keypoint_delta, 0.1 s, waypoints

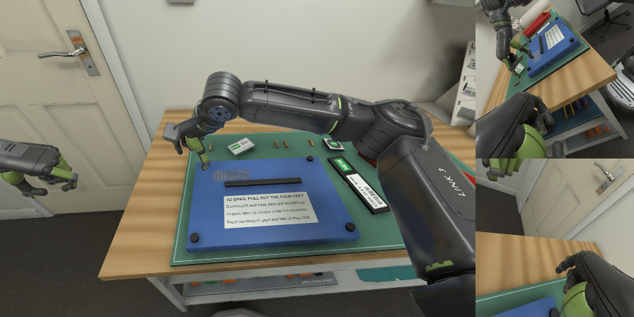R -119 344 369, -1 100 1, -79 -1 61, 52, tips 16 3 123, 15 96 125, 6 43 74, -10 41 66, -21 39 60. L -396 346 260, 0 100 1, -97 0 -24, 16, tips 17 -25 106, 17 -68 108, 7 -43 74, -10 -40 66, -22 -39 60. Base. Head -7 43. Camera 1208, 0 68 73, 100 0 0

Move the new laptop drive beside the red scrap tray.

R516500514495502483502499525t499490501i500505500m499500500l500500500 L500499501497500498505500500t500500499i500500500m500500500r500500499l501500499 B500500500 E497499
